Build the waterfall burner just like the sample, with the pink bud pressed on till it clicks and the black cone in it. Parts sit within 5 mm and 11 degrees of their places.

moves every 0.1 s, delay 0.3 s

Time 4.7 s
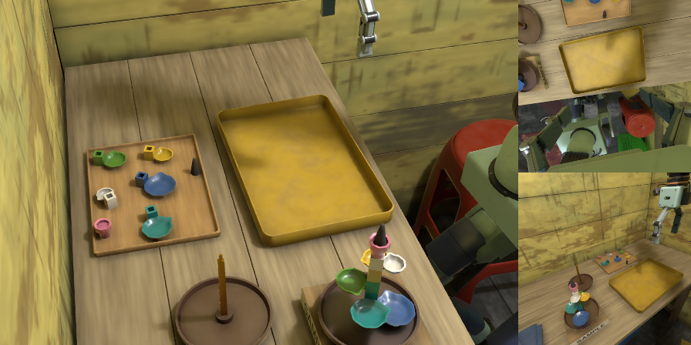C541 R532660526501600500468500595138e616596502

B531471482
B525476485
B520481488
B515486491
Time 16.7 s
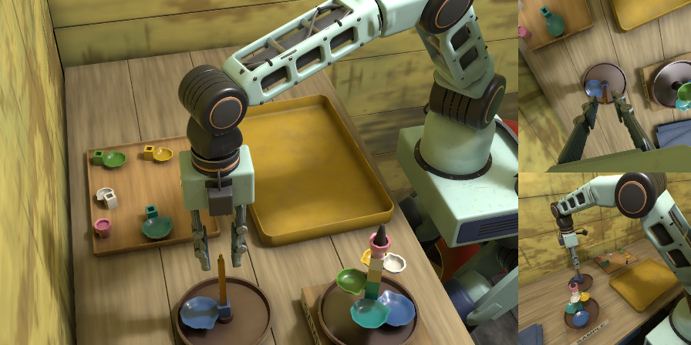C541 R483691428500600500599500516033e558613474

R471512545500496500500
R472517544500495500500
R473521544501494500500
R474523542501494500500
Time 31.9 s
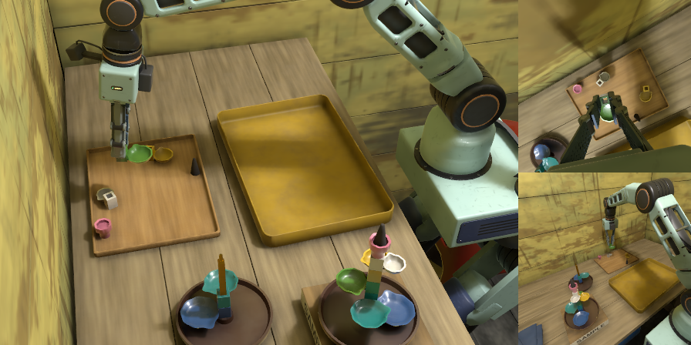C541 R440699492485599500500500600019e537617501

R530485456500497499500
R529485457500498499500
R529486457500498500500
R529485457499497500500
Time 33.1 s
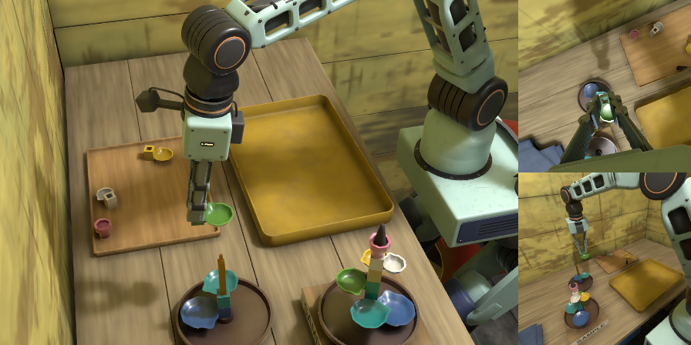C541 R478683435486599499489499599019e560607487

R506500491
hold
hold
hold
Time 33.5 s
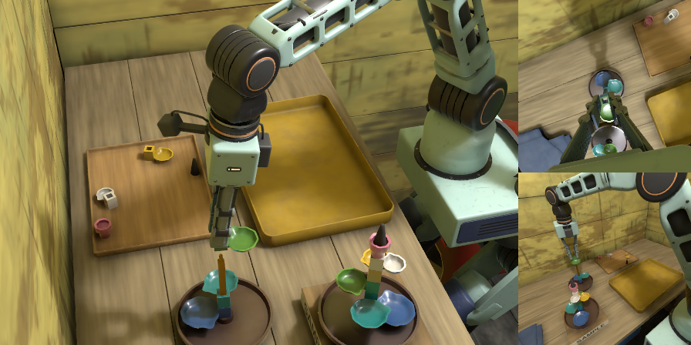C541 R485683426487599498488500599019e562607484

R500500500
R500501500
R499505501500500501500
R498510502
R499512502
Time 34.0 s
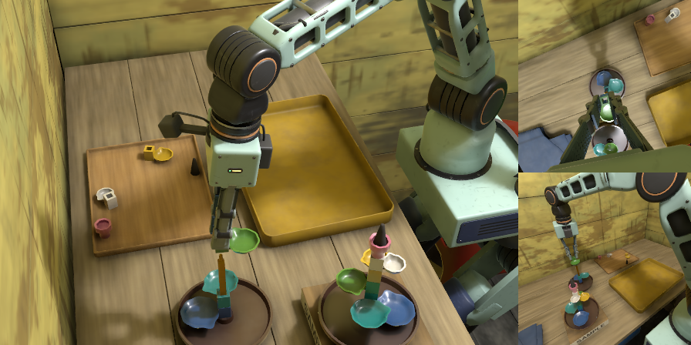C541 R485683426487599498488500599019e561607484

R499512501
R500512500
R500513500
R500515500
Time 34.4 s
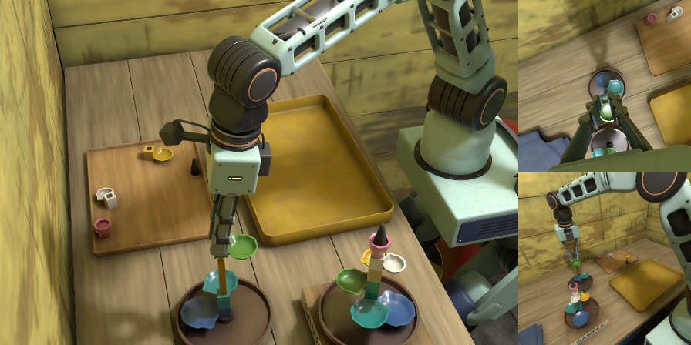C541 R484688426486599498488500599019e561607484

R500518500
R500525500
R500530500
R499528500
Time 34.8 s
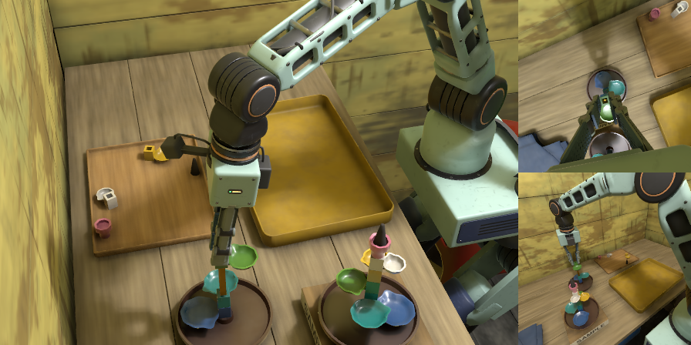C541 R484694426486599498488500599019e561608483

R499522500e498504492
R499516500
R499512500
R499507500
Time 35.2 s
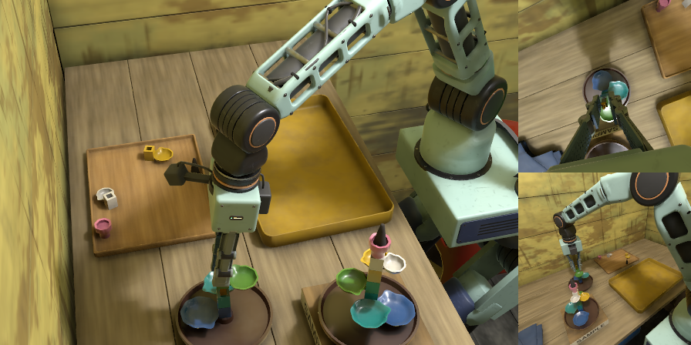C541 R484705427486599498488500599019e559609482

hold
hold
R499501500500500500514
hold
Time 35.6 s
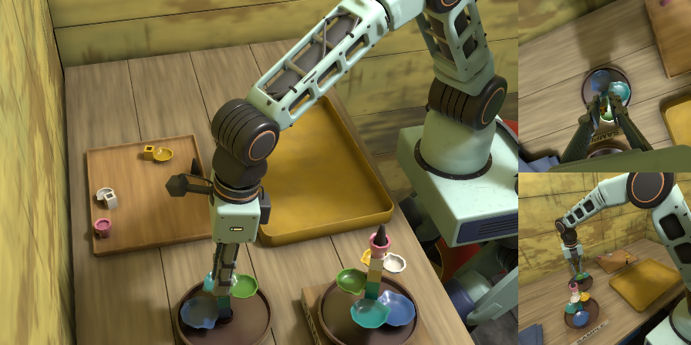C541 R484709427486599498488500599019e559610480

hold
hold
hold
hold
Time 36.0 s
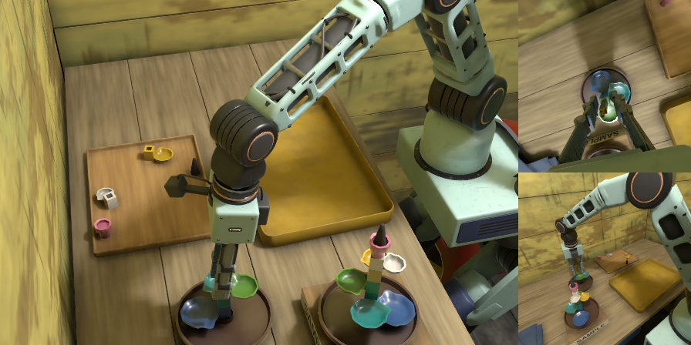C541 R484710427486599498488500599033e559610480

R501489500
R501477500
R500463500
R499456503
R494457516
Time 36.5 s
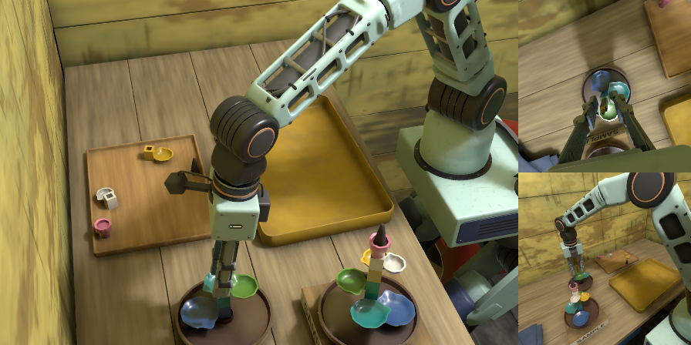C541 R484705427486599498488500599033e560609481

R488466530501501499500
R482483542
R480499547500502499500
R478508552500503499500
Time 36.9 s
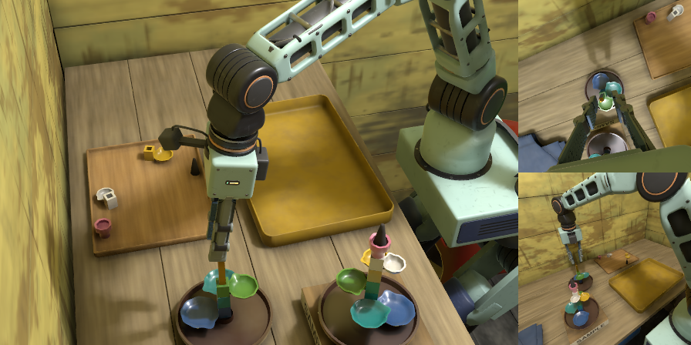C541 R482687433486599499488500599033e562607486

R478511551500503498500
R479513551501503498500
R479514550501503498500
R479514550501503498500
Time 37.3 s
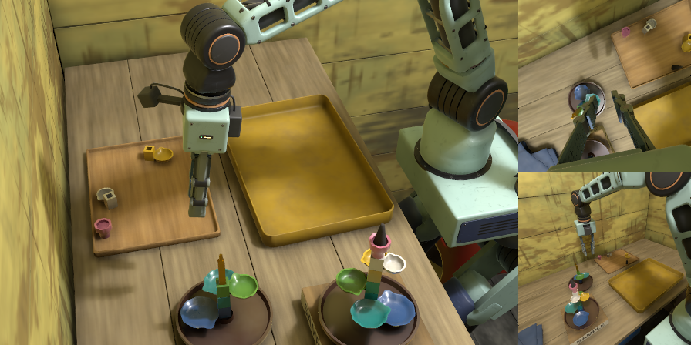C541 R473689454488599499492500600033e559605493

R480513549500503498500
R480514550500503498500
R479513550501504498500
R479514550501504498500
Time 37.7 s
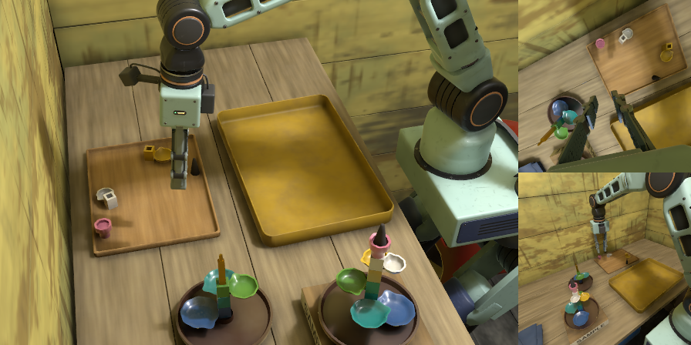C541 R465694474491600500495500600033e555607496

R480514549500503498500
R480514549500503498500
R479515549500503498500
R480517548500503498500
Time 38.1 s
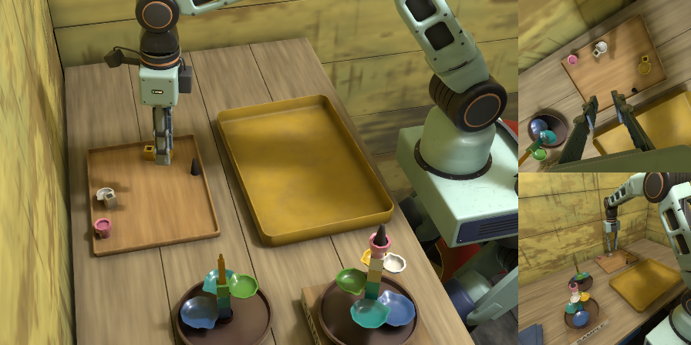C541 R456700496495600500501500600033e546610501

R481521547501503499500
R483528540501503499500
R486533532
R492530519500501500500
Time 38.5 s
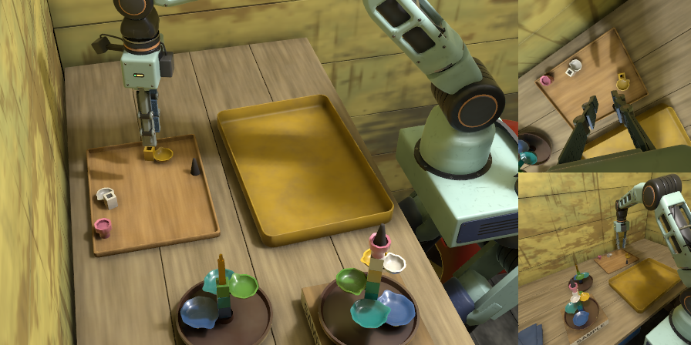C541 R447707517499600500505500600033e535618508

R497522508
R499511501
hold
hold
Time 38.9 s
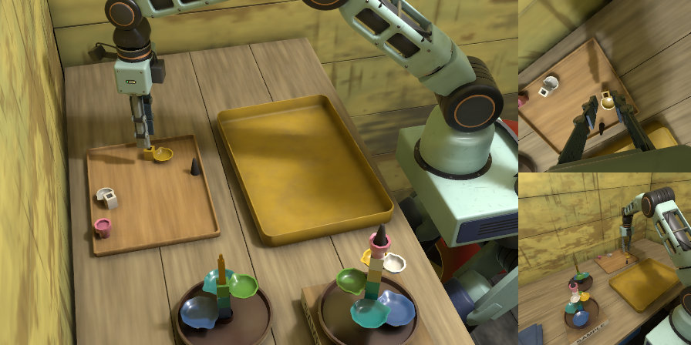C541 R442720529500600500508500600033e526626514

R501500500
hold
R500501500
R500505500
R501510501
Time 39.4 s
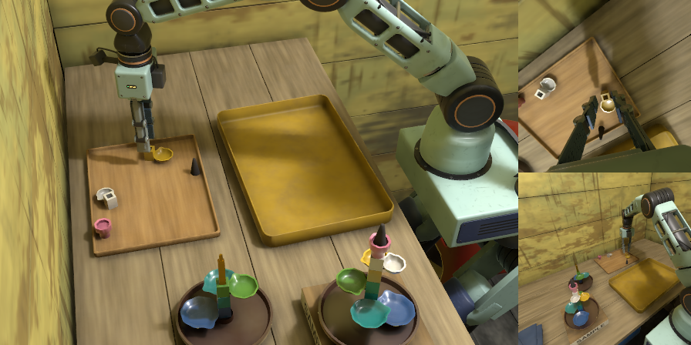C541 R442722529500600500508500600033e526627514

R501513501
R500511500
R500507500
hold
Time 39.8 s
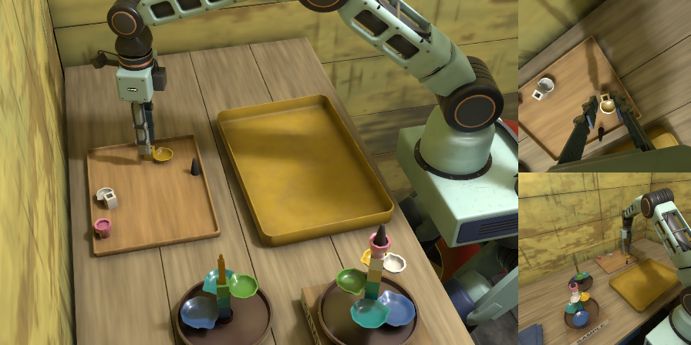C541 R442725529500600500508500600033e525628514

hold
hold
R500500500500500500467
hold
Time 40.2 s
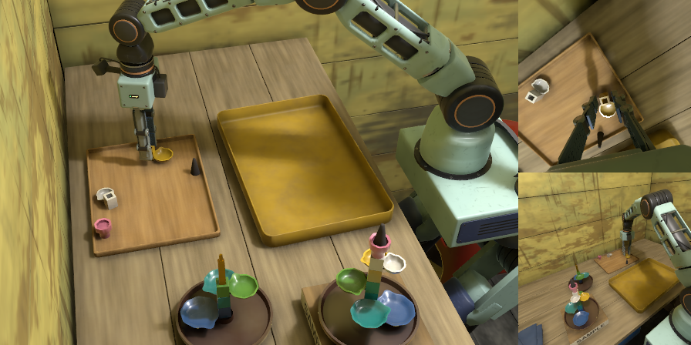C541 R442727529500600500508500600033e524628514

hold
hold
hold
hold
hold
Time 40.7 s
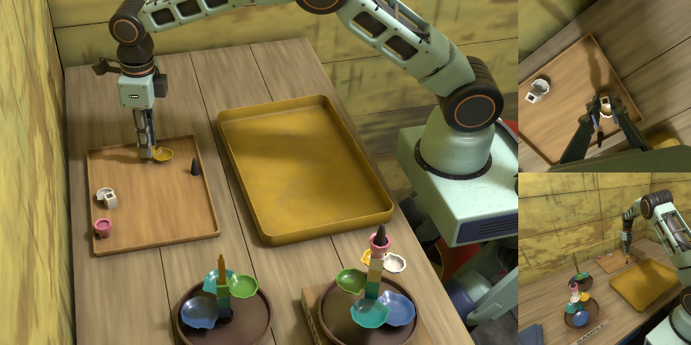C541 R442727529500600500508500600019e524628514

hold
R500489500
R500478499
R503465494
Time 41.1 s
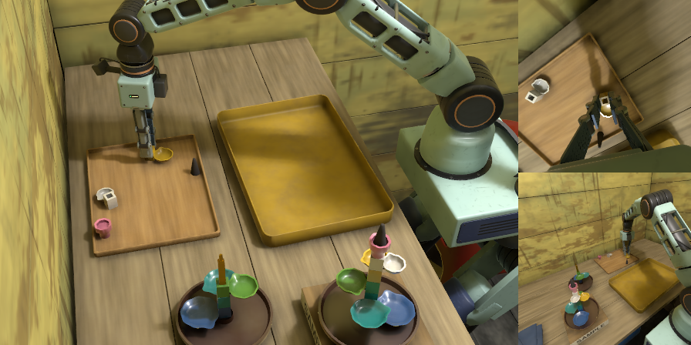C541 R442727529500600500508500600019e524628514

R506458487
R511461474500505500500
R515469462500510499500
R519478454500514499500
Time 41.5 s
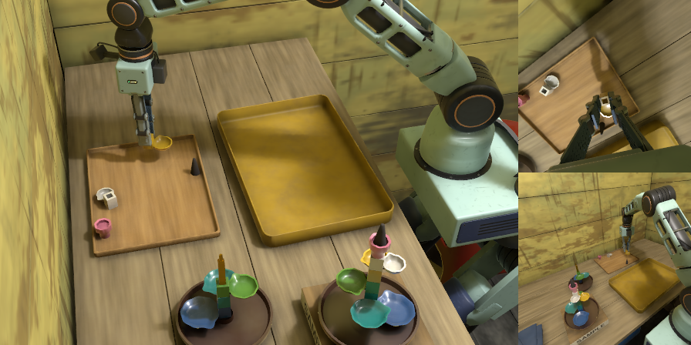C541 R444714526499600500508500600019e529623513

R520481451500516499500
R520483451500519499500
R519484452499521500500
R521484450499523500500
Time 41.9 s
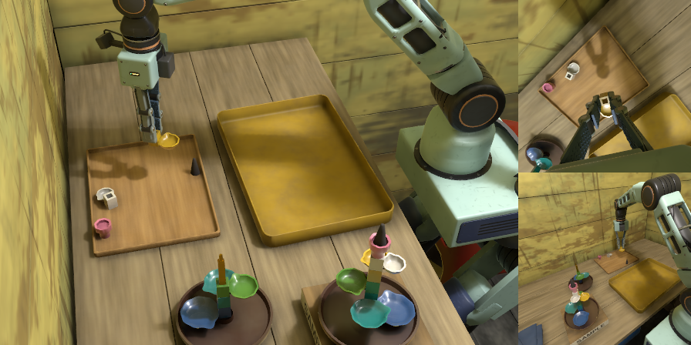C541 R450703510499600500524500597019e535618506

R521484451499524499500
R520484450499526499500
R519484451500526499500
R520483451500526500500
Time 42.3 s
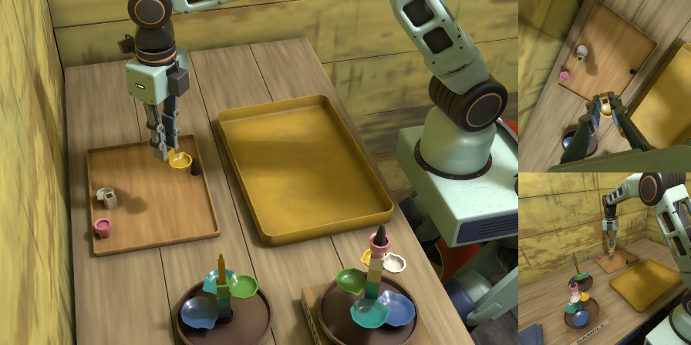C541 R460695486500600500557500582019e547611496

R520485452499525500500
R521485451499524500500e513500481
R520487451499522499500
R520490450500521499500
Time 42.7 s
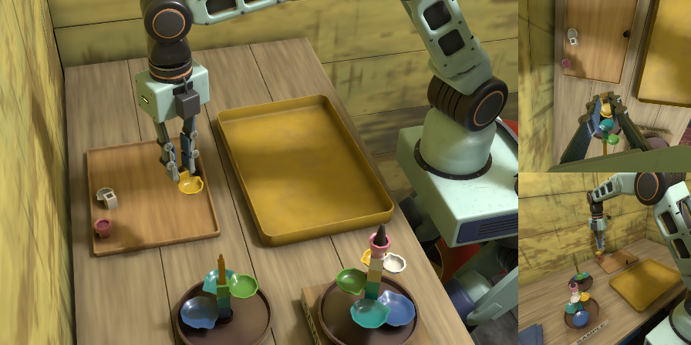C541 R469688465499600501584500554019e553609489

R520493450500519500500
R520496452499515500500
R519498455499512500500
R514499466499508500500
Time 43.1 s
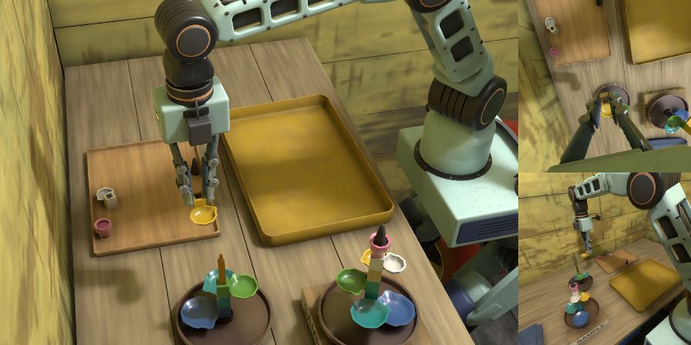C541 R476684446500600501596500528019e557610482

R510501477500504499500
R504501490
R501500496499500500500
hold
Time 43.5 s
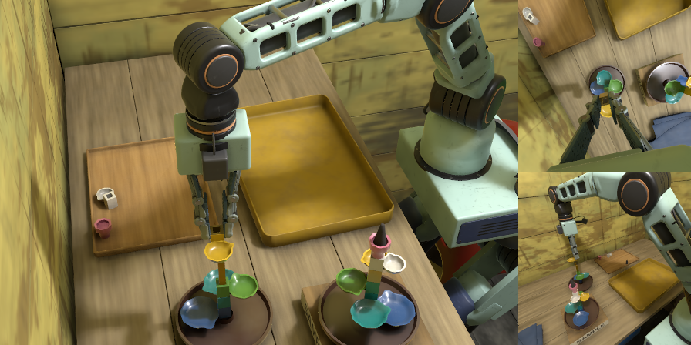C541 R484683428500600501599500512019e559613474

hold
R500505500
R500510501
R500513500
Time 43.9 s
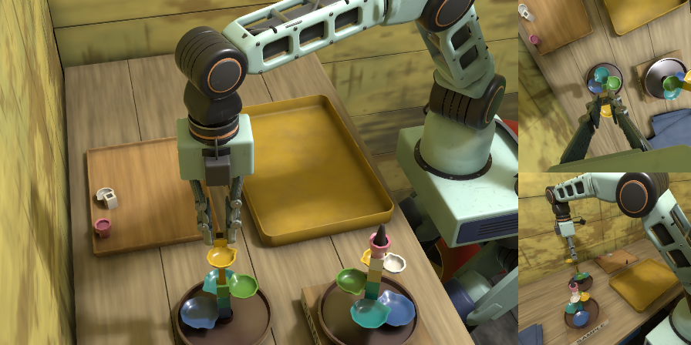C541 R484683427500600500599500512019e559613474

R500513500
R500512500
R500513500
R500516500
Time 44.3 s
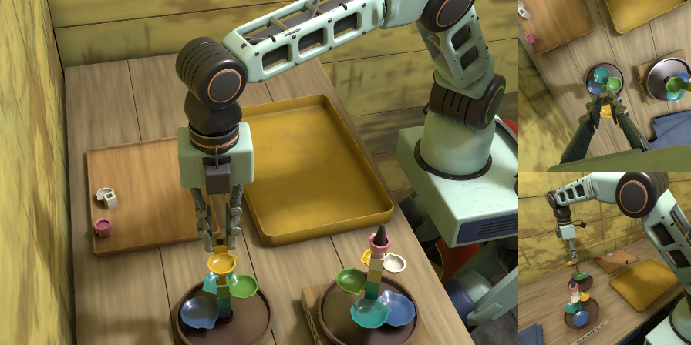C541 R484687427500600500599500512019e559613474

R500519500
R500521500
R500520499
R500517499
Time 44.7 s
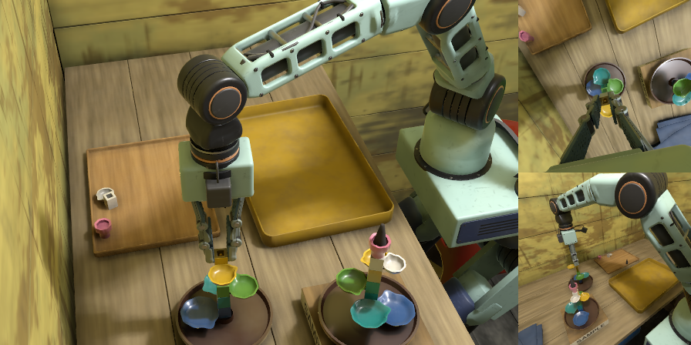C541 R484695427500600500599500512019e559614473

R500513500
R500506500
R500502500
hold
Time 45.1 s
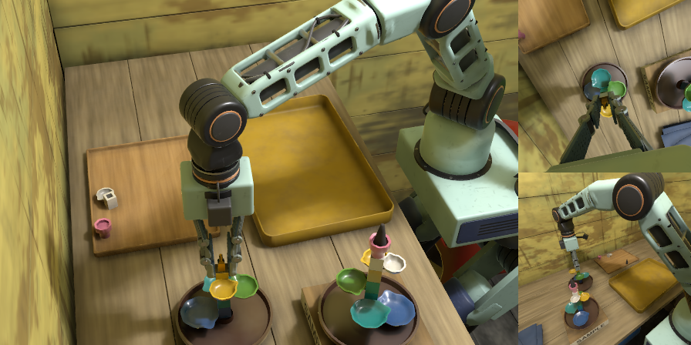C541 R484702427500600500599500512019e558615472

hold
R500500499500500500514
hold
R500500500
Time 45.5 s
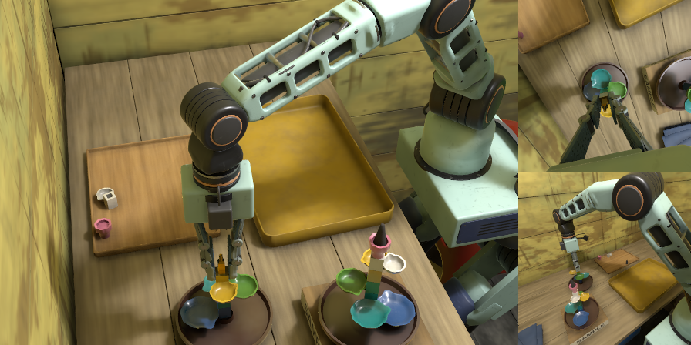C541 R484703427500600500599500512019e558615472

hold
hold
hold
R500490500
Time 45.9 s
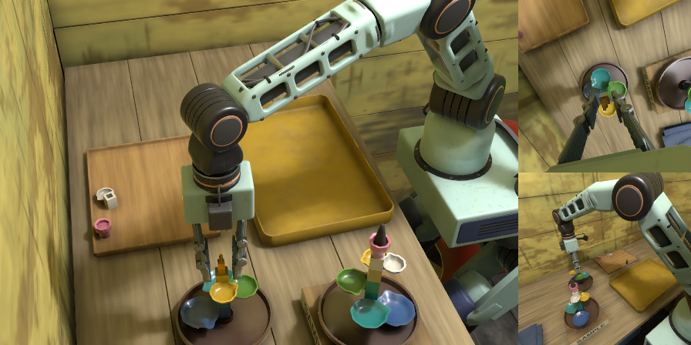C541 R484703427500600500599500512033e558615472

R500479500
R497467504
R492461509
R482469522500498500500
R472485533501496500500
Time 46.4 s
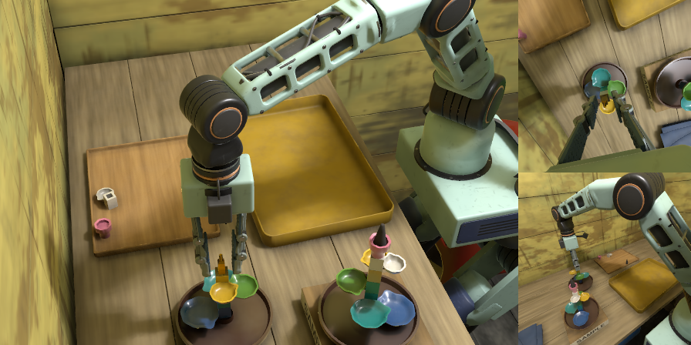C541 R484699427500600500599500512033e559614472

R466499540501495500500
R465508541501494500500
R466513540501493500500
R466516539502492500500
